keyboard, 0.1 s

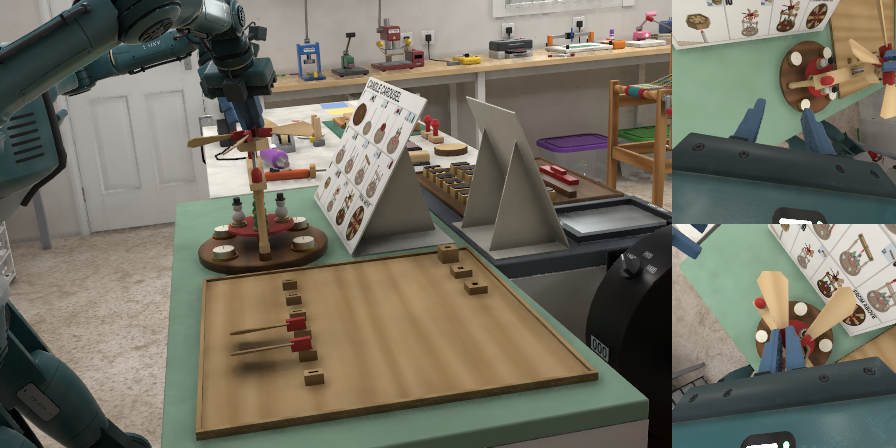R -162 212 1337, 11 89 45, 97 0 -25, 7. L -218 238 1533, 32 82 -47, -32 -37 -87, 48. Base. Camera 450, -2 29 96, 100 8 0

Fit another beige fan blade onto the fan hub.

R> d2 s1 e6 x7
